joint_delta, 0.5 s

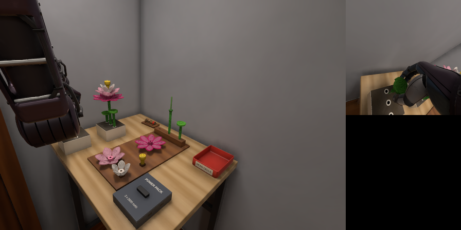R joints 12 -1 -34 100 -12 -79 36, 458 32 144, -2 6 -100, 100 0 -2, 36, tips 13 14 104, 20 63 105, 5 61 105, -8 36 47, -19 35 43. Torso joints 824. Base. Camera -127 -368 402, 92 0 -38, 3 -100 7

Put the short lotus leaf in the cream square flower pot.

R514511479474510518530485t501510498i500494499m500497499r500500500l500499501 B500500500
